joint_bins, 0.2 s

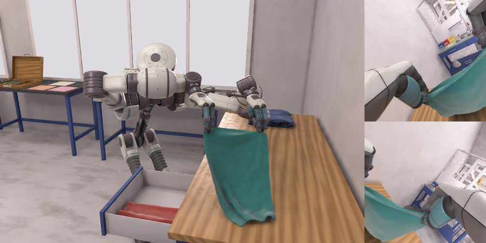R joints 153 34 -103 104 54 -85 89, 852 -99 1157, 36 -12 -92, 88 -28 38, 0, tips 20 46 154, 30 66 156, 5 65 155. L joints 113 38 -52 95 51 -69 30, 924 127 1134, 38 -11 -92, -87 29 -39, 0, tips 19 -53 151, 25 -70 154, 6 -62 151. Torso joints 320. Base. Camera 1837 -827 1587, -81 49 -31, 52 85 0

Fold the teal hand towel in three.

124 131 142 132 121 125 117 0 128 128 128 128 128 128 128 128 128 131 132 131 141 120 120 143 0 128 128 128 128 128 128 128 128 128 128 128 128 128
